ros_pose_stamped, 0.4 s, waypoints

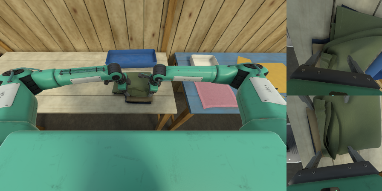R 525 -43 873, 17 20 -96, 98 0 18, 90. L 534 108 872, 17 -21 -96, 98 0 18, 90. Base. Head 0 58. Camera 125 0 1437, 53 0 -85, 0 -100 0
right_pose: {position: {x: 0.5249, y: -0.0430, z: 0.8728}, orientation: {x: -0.695, y: -0.707, z: -0.133, w: 0.008}}
right_gripper: {position: 0.0898}
left_pose: {position: {x: 0.5343, y: 0.1083, z: 0.8723}, orientation: {x: 0.707, y: 0.694, z: -0.011, w: 0.136}}
left_gripper: {position: 0.0903}
base: {forward: 0.0000, left: 0.0000, turn_left: 0.000}
head: {pan: 0.000, tilt: 1.011}

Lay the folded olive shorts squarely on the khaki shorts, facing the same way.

right_pose: {position: {x: 0.5252, y: -0.0435, z: 0.8722}, orientation: {x: -0.699, y: -0.706, z: -0.110, w: 0.030}}
left_pose: {position: {x: 0.5343, y: 0.1084, z: 0.8715}, orientation: {x: 0.706, y: 0.698, z: -0.035, w: 0.113}}
base: {forward: 0.0000, left: 0.0001, turn_left: 0.000}
head: {pan: -0.001, tilt: 1.009}
